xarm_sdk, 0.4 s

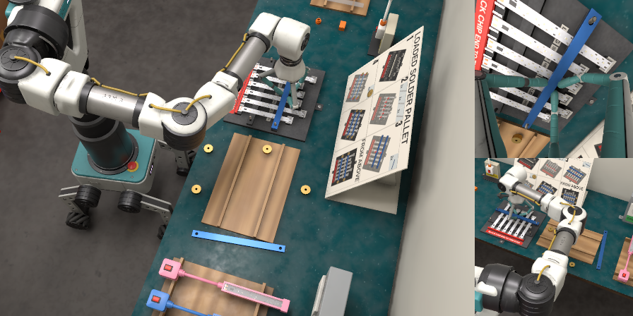R 647 54 -2, 0 1 -100, 99 -17 0, 18, tips 0 -19 167, 11 8 166, -11 8 166. Base. Camera 674 -793 1253, -10 45 -89, 99 15 -4
arm.set_servo_cartesian([646.6, 54.1, -2.2, -179.9, -0.8, 80.4])
arm.set_gripper_position(87)
arm.move_thumb(0.0, -18.6, 166.8)
arm.move_index(11.4, 7.8, 165.9)
arm.move_middle(-11.1, 8.0, 165.9)
base.move(0.0, 0.0, 0.0)

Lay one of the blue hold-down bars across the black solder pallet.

arm.set_servo_cartesian([646.7, 54.1, -1.9, -179.9, -0.9, 80.4])
arm.set_gripper_position(91)
arm.move_thumb(0.0, -19.8, 167.0)
arm.move_index(12.4, 7.9, 165.9)
arm.move_middle(-12.1, 8.1, 165.9)
base.move(0.0, 0.1, 0.0)
